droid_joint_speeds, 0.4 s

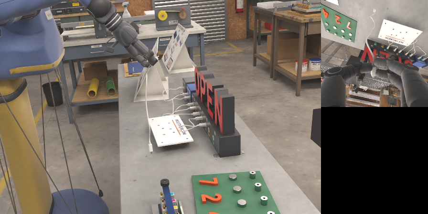R joints 93 104 -81 123 -65 -5 3, 588 -674 362, 60 3 -80, -22 97 -13, 4, tips 0 -16 158, 15 7 160, -15 14 159. Torso joints 851. Base. Camera 496 -1861 673, 8 93 -37, 99 -12 -8

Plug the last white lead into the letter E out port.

[-0.09, -0.02, -0.05, -0.21, 0.18, -0.24, -1.44, 1.00, 0.000, 0.000, 0.000, 0.000, 0.000, 0.000, 0.000, 0.000, 0.000, -0.003, 0.000, 0.000, 0.000]
